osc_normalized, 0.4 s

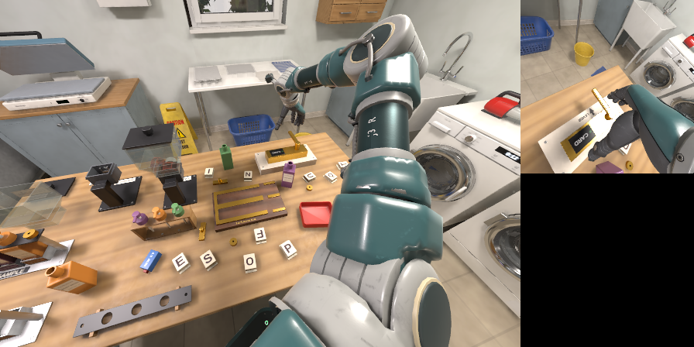R 557 -601 222, 15 15 -98, 3 -99 -15, 96, tips 15 -12 123, 21 106 124, 4 106 125, -13 107 122, -28 104 102. Base. Head -41 47. Camera 113 -59 644, 51 -45 -73, -66 -75 0

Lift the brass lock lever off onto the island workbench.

[-0.202, -0.212, 0.043, -0.187, 0.222, -0.026, -1.00, 0.000, 0.000, 0.000, 0.000, 0.000, 0.000, 0.000, 0.000, 0.000, 0.000, 0.000, 0.000, 0.000, 0.000, 0.000, 0.000, 0.000, 0.000, 0.000, 0.000]
